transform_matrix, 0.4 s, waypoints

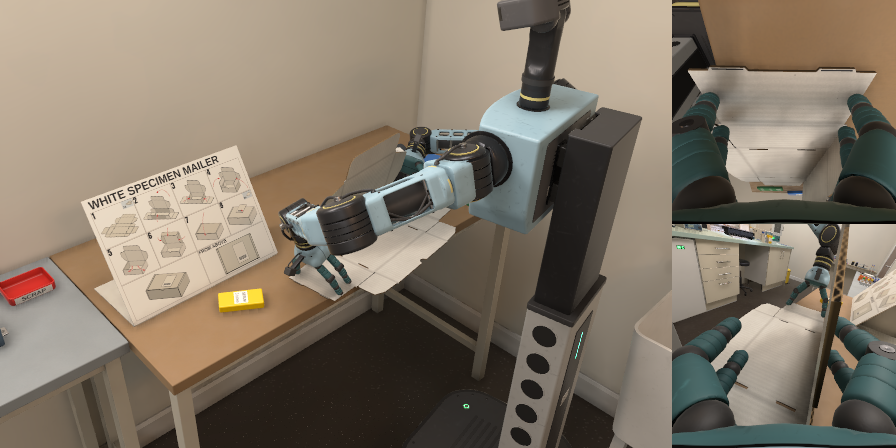R 415 -81 126, -30 94 -14, 92 32 21, 80, tips 19 -47 131, 19 50 130, -19 50 131, -19 -46 131. L 403 275 20, -1 -37 -93, 100 0 -1, 112, tips 18 66 130, 19 -67 131, -19 -66 131, -19 66 131. Base. Camera -429 1284 991, 52 -67 -53, -78 -62 1
right matrix: -0.246 0.922 -0.299 0.415 0.062 0.323 0.944 -0.081 0.967 0.213 -0.137 0.126; gripper: 0.080; thumb: 0.019 -0.047 0.131; index: 0.019 0.050 0.130; middle: -0.019 0.050 0.131; ring: -0.019 -0.046 0.131
left matrix: -0.001 1.000 -0.006 0.403 0.930 -0.002 -0.369 0.275 -0.369 -0.006 -0.930 0.020; gripper: 0.112; thumb: 0.018 0.066 0.130; index: 0.019 -0.067 0.131; middle: -0.019 -0.066 0.131; ring: -0.019 0.066 0.131
base: 0.000 0.000 0.000

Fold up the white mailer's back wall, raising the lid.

right matrix: -0.458 0.759 -0.463 0.392 0.129 0.572 0.810 -0.093 0.880 0.311 -0.360 0.096; gripper: 0.104; thumb: 0.019 -0.058 0.131; index: 0.019 0.061 0.131; middle: -0.019 0.061 0.131; ring: -0.019 -0.058 0.131
left matrix: 0.008 1.000 0.013 0.401 0.926 -0.003 -0.376 0.276 -0.376 0.015 -0.926 0.012; gripper: 0.103; index: 0.019 -0.060 0.133
